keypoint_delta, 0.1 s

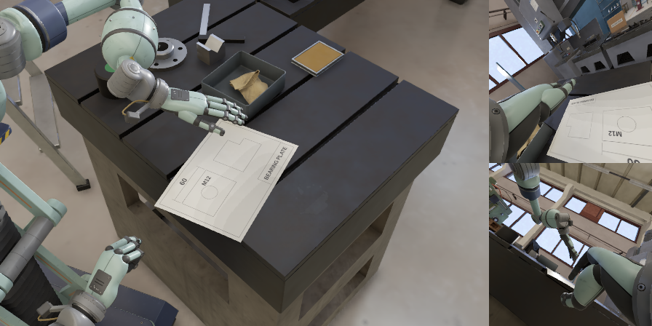R -232 920 547, 41 57 72, 29 -82 49, 17, tips 15 24 124, 15 69 125, 6 43 74, -10 40 66. L -94 830 803, 25 97 1, -96 25 -9, 28, tips 63 -99 77, 26 -138 102, 4 -146 110, -17 -139 104. Camera 1810, 0 76 65, 100 0 0

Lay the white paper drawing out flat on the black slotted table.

R500500500499504498501496502t501499500i500500500m500500500r500501499 L500500500496501500504499501t492495499i501494494m500492492r499494494
